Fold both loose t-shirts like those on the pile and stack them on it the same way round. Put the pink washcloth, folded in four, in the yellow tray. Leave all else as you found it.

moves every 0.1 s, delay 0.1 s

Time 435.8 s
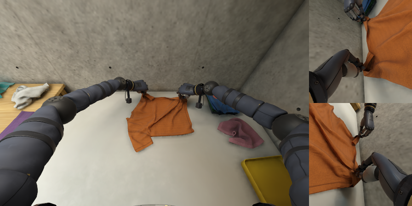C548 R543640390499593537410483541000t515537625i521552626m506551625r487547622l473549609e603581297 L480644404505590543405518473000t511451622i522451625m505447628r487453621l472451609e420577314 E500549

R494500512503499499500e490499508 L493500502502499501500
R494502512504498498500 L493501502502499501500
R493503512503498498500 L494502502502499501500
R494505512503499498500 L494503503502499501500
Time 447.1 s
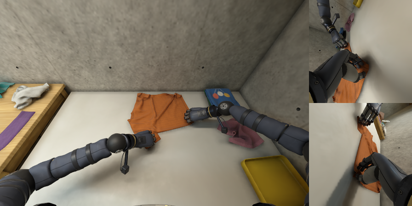C548 R555657354489592537401493490010t514534625i521560626m504558626r487560621l472562609e618584278 L489657319502592539401508487017t514469624i521436625m504439625r487438621l472438609e392611266 E500549

Rt501506499i500492499m500494499r500495500l500495500 Lt501495500i500505500r500504500l500505500
Rt501506500i500491499m500494500r500495500l500495500 Lt500495500i500505500m500505500r500504500l500505500
Rt501506500i500492499m500495500r500495500l500495500 Lt500495500i500506500m500505500r500504500l500505500
Ri500492498m500495500r500495500l500495500 Lt500495500i500506500m500505500r500505500l500505500
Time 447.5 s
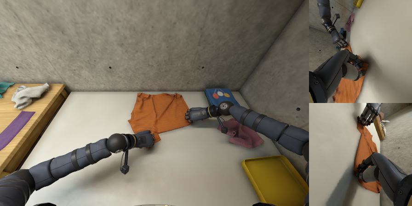C548 R555656354489592537401492490001t514537626i521554627m504553626r487553622l472555609e618584278 L489657319502592539401508487005t515464624i521441626m504445625r487443621l472445609e392611266 E500549

Rt501509498i500494498m500497499r500493500l500494500 Lt500495500i500507499m500505500r500505500l500505500
Rt503523491i499487495m500493496 Lt500495500i500508499m500506500r500505500l501505500
Rt505536483i498480491m501489494 Lt500493499i500505499m500506499r500505500
Rt506543477i497476489m501487493 Lt500492499i500502499r500505500
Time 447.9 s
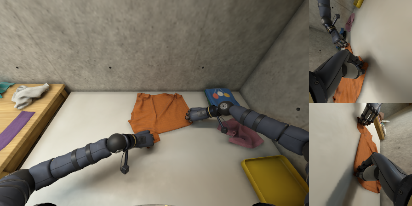C548 R555657354489592537401492490000t514538626i521551626m503553627r487547622l472549609e618584278 L489656319502592539401508487001t515463626i521445627m503449627r487449622l472450609e392611266 E500549

Rt506542477 Lt501483495i500510497m501506497r500504500
Lt503470487i499517493m502510495
Rt506542477m504487493 Lt505459477i498525489m502514492
Ri497476488 Lt505459477
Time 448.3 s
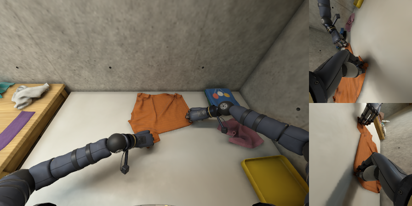C548 R555657354489592537401492490000t514538625i521552626m502553627r487547622l472549609e618584278 L489656319502592539401508487000t515460626i521446626m504449627r487453622l473451609e392611266 E500549

hold
hold
hold
R501499497 L498501498499501501500
R502495493499502499500 L498497496499502501500
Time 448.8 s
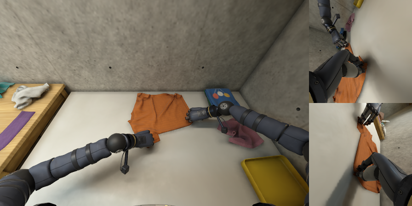C548 R555656354489592537401492490000t515539625i522552626m506553627r487547622l472549609e618584277 L489656319502592538401508487000t516460625i522445627m506449627r487453622l473451609e392611266 E500549

R502494491500503499500 L499495495500502501500
R502494489500503500500 L500494495500502500500
R503496488500503500500 L500496495500503500500
R504499488500503500500 L500498496500503500500
